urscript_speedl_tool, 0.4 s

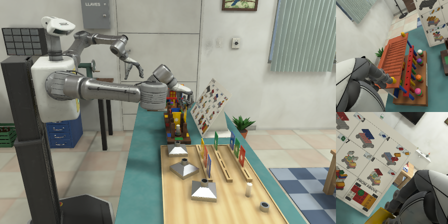R 104 454 1261, 11 99 1, 99 -11 4, 0, tips 17 42 134, 26 56 136, 7 57 135, -11 47 60. L -230 383 1666, 0 100 0, -82 0 -57, 104, tips 9 10 133, 25 -112 135, 6 -113 135, -11 -113 131. Base. Camera 649, 0 36 93, 100 -1 0

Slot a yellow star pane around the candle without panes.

speedl(in_tool([0.001, -0.013, 0.112, 0.00, 0.00, 0.00]), a=5) # right
rq_move(255) # right
set_thumb([0.003, 0.000, 0.000]) # right
set_index([0.000, 0.000, 0.000]) # right
set_middle([0.000, 0.000, 0.000]) # right
set_ring([0.000, 0.000, 0.000]) # right
speedl(in_tool([0.000, 0.000, 0.000, 0.00, 0.00, 0.00]), a=5) # left
rq_move(0) # left
set_thumb([0.000, 0.000, 0.000]) # left
set_index([0.000, 0.000, 0.000]) # left
set_middle([0.000, 0.000, 0.000]) # left
set_ring([0.000, 0.000, 0.000]) # left
set_base([0.000, 0.000, 0.000])
